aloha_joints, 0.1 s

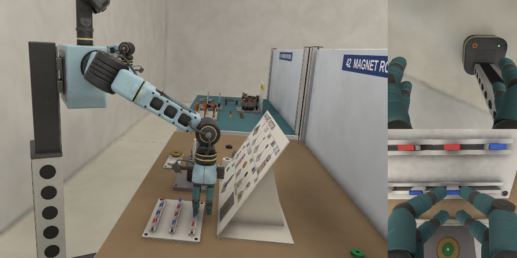R joints 70 105 -100 84 99 -62 -83, 263 -644 882, 0 0 -100, 52 86 0, 13, tips 18 -14 131, 19 16 132, -19 12 131, -19 -13 131. L joints 93 99 -79 136 -80 100 -52, 310 350 1076, 0 0 -100, 0 -100 0, 112, tips 19 66 131, 19 -66 131, -19 -66 131, -19 66 131. Torso joints 744. Base. Camera -156 -1408 1314, 43 87 -23, 90 -43 5
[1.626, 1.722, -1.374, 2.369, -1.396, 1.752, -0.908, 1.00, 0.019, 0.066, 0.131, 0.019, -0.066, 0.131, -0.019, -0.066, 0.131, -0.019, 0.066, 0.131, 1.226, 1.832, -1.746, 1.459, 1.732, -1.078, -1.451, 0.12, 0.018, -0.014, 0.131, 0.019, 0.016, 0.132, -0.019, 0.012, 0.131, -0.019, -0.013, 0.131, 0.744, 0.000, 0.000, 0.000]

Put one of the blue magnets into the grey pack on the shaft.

[1.626, 1.722, -1.374, 2.369, -1.396, 1.752, -0.908, 1.00, 0.019, 0.066, 0.131, 0.019, -0.066, 0.131, -0.019, -0.066, 0.131, -0.019, 0.066, 0.131, 1.227, 1.832, -1.747, 1.459, 1.732, -1.077, -1.451, 0.00, 0.018, -0.001, 0.125, 0.019, -0.006, 0.122, -0.019, -0.003, 0.123, -0.019, 0.003, 0.123, 0.744, 0.000, 0.000, 0.000]
